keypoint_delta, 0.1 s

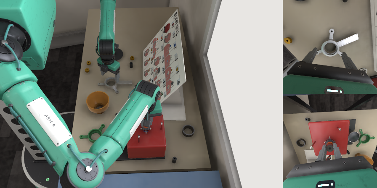R 23 961 583, 0 100 0, -99 0 -17, 23. L -163 1084 943, -1 100 -1, 83 0 -55, 86. Base. Camera 1887, 0 79 61, 100 0 0

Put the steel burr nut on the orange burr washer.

R500499499511501488489501512 L500500500 B500500500
